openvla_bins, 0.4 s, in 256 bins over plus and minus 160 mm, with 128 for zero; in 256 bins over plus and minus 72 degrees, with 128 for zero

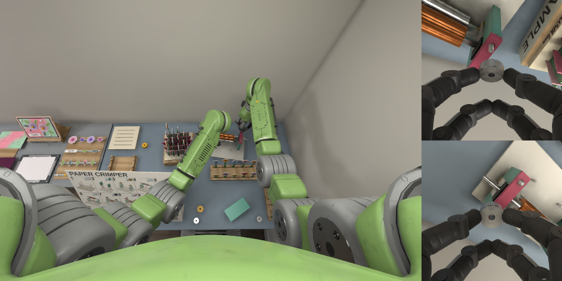R 166 -74 866, -4 46 89, -84 46 -28, 18, tips 18 -17 146, 18 17 146, -18 5 147, -18 -5 147. L -15 -58 856, -15 3 99, -93 32 -15, 21, tips 18 18 147, 18 -19 147, -18 -5 147, -18 7 146. Base. Head 0 62. Camera 892, 0 -47 -88

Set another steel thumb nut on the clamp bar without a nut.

115 122 134 132 109 95 7 128 128 128 128 128 128 128 128 128 128 128 128 128 128 128 128 128 128 12 128 128 128 128 128 128 128 128 128 128 128 128 128 128 128 128 128
